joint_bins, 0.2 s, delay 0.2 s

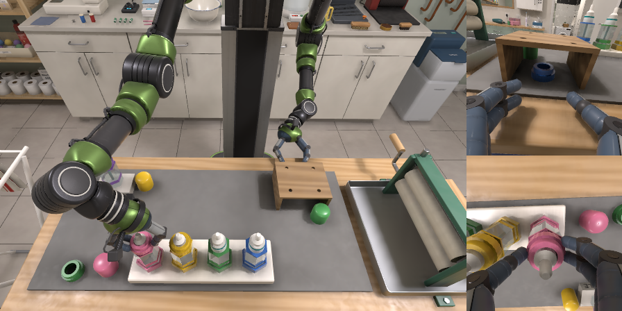R joints 11 55 41 40 -104 83, 739 -285 147, 0 -1 -100, 6 -100 1, 43, tips 0 -30 144, 12 30 146, -12 31 146. L joints -6 -40 108 107 -35 -19, 387 141 29, 98 0 -21, 0 -100 0, 59, tips 0 39 145, 12 -38 147, -12 -38 147. Torso joints 671. Base. Camera 988 -83 734, -66 1 -75, 0 100 2

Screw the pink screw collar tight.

123 112 157 94 163 208 57 128 127 129 128 129 128 128 129 128 128 128 128 128 128 128 121 128 128 128 128 128 128 128 128 128 128 128 128 128
